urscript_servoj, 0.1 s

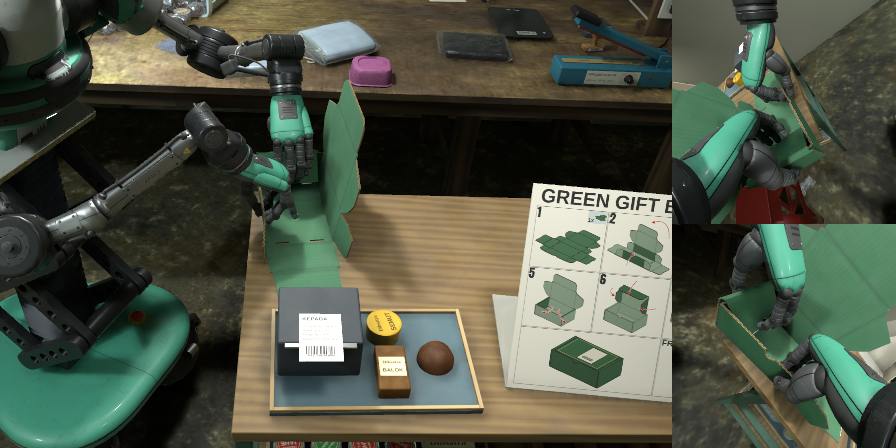R joints 52 16 -45 101 40 -82 6, 518 32 859, -2 -2 -100, 69 73 -2, 0, tips 17 37 123, 22 51 126, 4 47 122, -12 44 120, -27 88 110. L joints 39 40 -23 113 64 -85 -18, 489 152 869, -2 3 -100, -55 83 4, 50, tips 15 -14 124, 21 -79 125, 4 -79 125, -13 -80 121, -28 -82 109. Torso joints 204. Base. Camera 976 -828 1639, -27 72 -64, 92 39 6
servoj([0.9127, 0.2772, -0.7778, 1.7609, 0.6994, -1.4377, 0.1126]) # right
rq_move(255) # right
set_thumb([0.017, 0.037, 0.123]) # right
set_index([0.022, 0.051, 0.126]) # right
set_middle([0.004, 0.047, 0.122]) # right
set_ring([-0.012, 0.044, 0.120]) # right
set_little([-0.027, 0.088, 0.110]) # right
servoj([0.6775, 0.6952, -0.4005, 1.9704, 1.1188, -1.4803, -0.3087]) # left
rq_move(122) # left
set_thumb([0.015, -0.014, 0.124]) # left
set_index([0.021, -0.079, 0.125]) # left
set_middle([0.004, -0.079, 0.125]) # left
set_ring([-0.013, -0.080, 0.121]) # left
set_little([-0.028, -0.082, 0.109]) # left
set_torso([0.204])
set_base([0.000, 0.000, 0.0000])

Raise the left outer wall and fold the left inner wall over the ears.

servoj([0.9007, 0.2787, -0.7875, 1.7463, 0.6952, -1.4282, 0.1070]) # right
set_thumb([0.019, 0.066, 0.108]) # right
set_index([0.019, 0.030, 0.116]) # right
set_middle([0.004, 0.044, 0.120]) # right
set_ring([-0.011, 0.043, 0.120]) # right
set_little([-0.027, 0.089, 0.110]) # right
servoj([0.6760, 0.6933, -0.4033, 1.9611, 1.1169, -1.4755, -0.3155]) # left
rq_move(140) # left
set_thumb([0.015, -0.019, 0.124]) # left
set_index([0.021, -0.074, 0.125]) # left
set_ring([-0.013, -0.075, 0.121]) # left
set_little([-0.028, -0.077, 0.109]) # left
set_base([0.000, 0.000, 0.0004])
